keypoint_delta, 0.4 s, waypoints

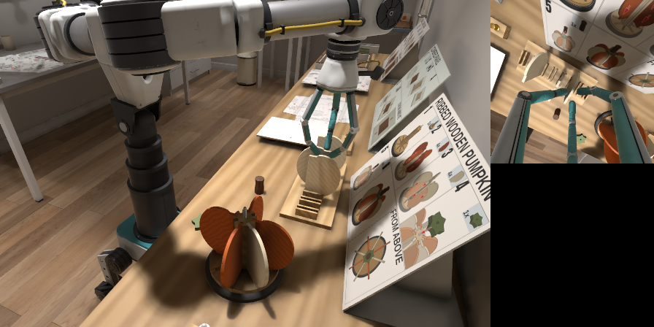R 184 350 614, 0 100 0, -37 0 -93, 23, tips 0 -18 199, 15 9 199, -15 9 200. Camera 1303, 1 53 85, 100 -1 0

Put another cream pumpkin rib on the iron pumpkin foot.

R500519500502499504499499496t500500501i500500500m501500499
